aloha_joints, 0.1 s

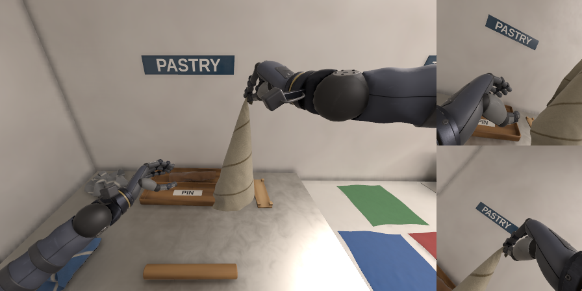R joints 147 42 -125 115 30 -33 102, 591 -80 1412, 72 33 -62, 56 25 79, 0, tips 15 40 125, 20 49 125, 8 48 126, -12 47 122, -27 49 110. L joints 24 52 -28 120 22 -22 95, 576 153 1161, 45 -84 -32, -86 -30 -42, 50, tips 15 -15 124, 21 -79 125, 4 -79 125, -13 -80 122, -28 -82 110. Torso joints 768. Base. Head 0 29. Camera 141 0 1507, 88 0 -48, 0 -100 0
[0.421, 0.914, -0.491, 2.097, 0.382, -0.383, 1.656, 0.52, 0.015, -0.015, 0.124, 0.021, -0.079, 0.125, 0.004, -0.079, 0.125, -0.013, -0.080, 0.122, -0.028, -0.082, 0.110, 2.573, 0.736, -2.187, 2.007, 0.529, -0.578, 1.776, 0.00, 0.015, 0.040, 0.125, 0.020, 0.049, 0.125, 0.008, 0.048, 0.126, -0.012, 0.047, 0.122, -0.027, 0.049, 0.110, 0.768, 0.000, 0.000, 0.000, 0.001, 0.498]

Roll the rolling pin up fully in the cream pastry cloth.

[0.336, 0.850, -0.445, 2.083, 0.382, -0.355, 1.706, 0.52, 0.015, -0.015, 0.124, 0.021, -0.079, 0.125, 0.004, -0.080, 0.125, -0.013, -0.079, 0.121, -0.028, -0.082, 0.110, 2.573, 0.736, -2.187, 2.007, 0.528, -0.578, 1.776, 0.00, 0.019, 0.071, 0.110, 0.019, 0.032, 0.117, 0.005, 0.038, 0.120, -0.012, 0.048, 0.122, -0.028, 0.049, 0.110, 0.768, 0.000, 0.000, 0.000, 0.001, 0.499]
